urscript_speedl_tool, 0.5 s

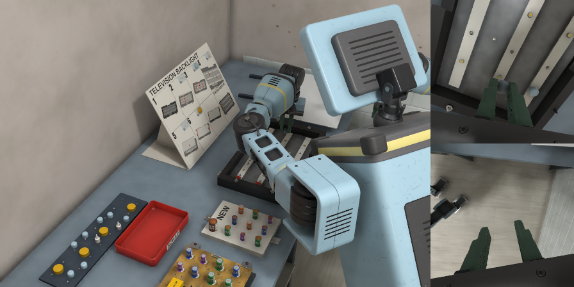R 548 882 1367, 0 100 1, 12 -1 99, 36. L 254 955 1409, 0 100 0, -97 0 24, 15. Base. Camera 1025, 0 59 81, 100 -1 0

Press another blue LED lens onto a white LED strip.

speedl(in_tool([0.000, 0.000, 0.000, 0.00, 0.00, 0.00]), a=5) # right
rq_move(172) # right
speedl(in_tool([-0.010, -0.011, 0.018, 0.00, 0.00, 0.00]), a=5) # left
rq_move(255) # left
set_base([0.000, 0.000, 0.000])
